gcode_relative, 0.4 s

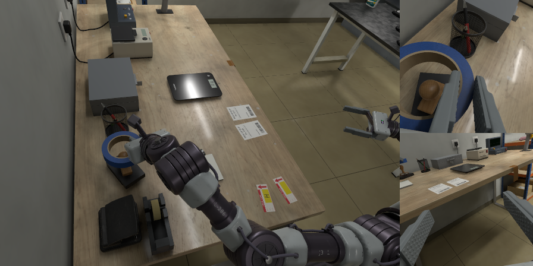R 483 -68 91, 58 81 -10, 82 -57 10, 104. L 510 742 126, 76 23 -61, 29 -96 0, 19. Camera 48 768 701, 59 -29 -76, -29 -95 13

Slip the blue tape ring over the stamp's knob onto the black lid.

T2 G91 G1 X0.6 Y2.6 Z-33.4 A0.0 B0.0 C0.0 S0.0
